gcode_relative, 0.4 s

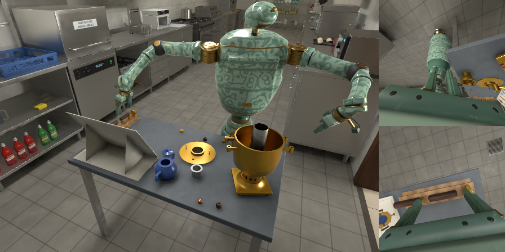R 125 -781 116, -10 -24 -96, -93 38 0, 102. L 433 299 206, -43 -27 -86, 54 -84 -1, 21. Base. Camera 1390 -265 788, -85 -6 -52, -7 100 0

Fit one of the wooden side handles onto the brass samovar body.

T1 G91 G1 X1.7 Y1.4 Z-11.5
